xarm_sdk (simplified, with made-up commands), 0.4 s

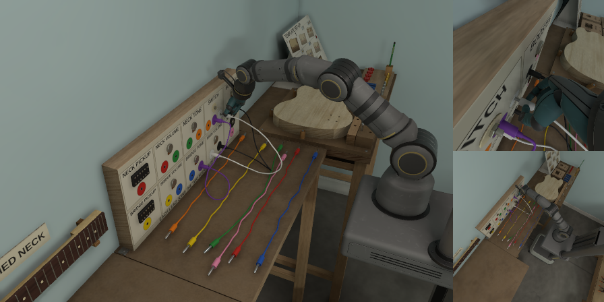R 655 -145 158, 47 36 -81, -2 -91 -42, 3, tips 13 27 90, 15 48 92, 5 38 53. Base. Camera 114 960 797, 37 -76 -53, -90 -43 -2
arm.set_servo_cartesian([655.2, -145.1, 157.7, -152.3, -24.5, -13.8])
arm.set_gripper_position(31)
arm.move_thumb(13.4, 27.3, 90.4)
arm.move_index(15.2, 47.8, 92.5)
arm.move_middle(5.2, 37.9, 52.7)
base.move(0.0, 0.0, 0.0)

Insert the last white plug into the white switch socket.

arm.set_servo_cartesian([670.2, -143.8, 157.2, -152.2, -24.6, -13.7])
arm.set_gripper_position(0)
arm.move_thumb(19.0, 52.0, 73.4)
arm.move_index(21.4, 24.7, 72.4)
arm.move_middle(5.2, 37.8, 52.8)
base.move(0.0, -0.1, 0.0)
